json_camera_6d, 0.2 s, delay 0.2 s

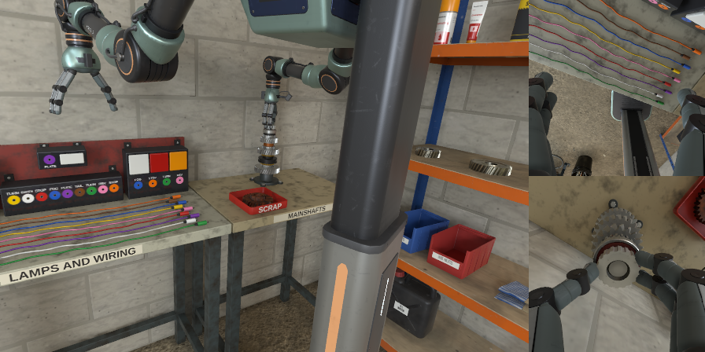R 25 -218 1353, -7 95 29, -31 26 -91, 36, tips 0 -27 145, 12 26 146, -12 27 146. L -470 -182 849, -6 95 30, 60 -20 77, 126, tips 0 75 145, 12 -74 147, -12 -74 147. Base. Camera 449, 6 -95 -30
{"right": {"position": [0.025, -0.218, 1.353], "rotation": [0.947, 0.153, -0.281, -0.313, 0.260, -0.913], "gripper": 0.036, "thumb": [0.000, -0.027, 0.145], "index": [0.012, 0.026, 0.146], "middle": [-0.012, 0.027, 0.146]}, "left": {"position": [-0.470, -0.182, 0.849], "rotation": [-0.798, -0.226, 0.559, 0.600, -0.202, 0.774], "gripper": 0.126, "thumb": [0.000, 0.075, 0.145], "index": [0.012, -0.074, 0.147], "middle": [-0.012, -0.074, 0.147]}, "base": [0.000, 0.000, 0.000]}

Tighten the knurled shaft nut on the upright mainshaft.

{"right": {"position": [0.025, -0.218, 1.353], "rotation": [0.330, 0.301, -0.895, -0.942, 0.042, -0.333], "gripper": 0.021, "thumb": [0.000, -0.002, 0.135], "index": [0.012, 0.007, 0.140], "middle": [-0.012, 0.007, 0.140]}, "left": {"position": [-0.470, -0.182, 0.849], "rotation": [-0.798, -0.226, 0.559, 0.600, -0.203, 0.774], "gripper": 0.126, "thumb": [0.000, 0.075, 0.145], "index": [0.012, -0.074, 0.147], "middle": [-0.012, -0.074, 0.147]}, "base": [0.000, 0.000, 0.000]}
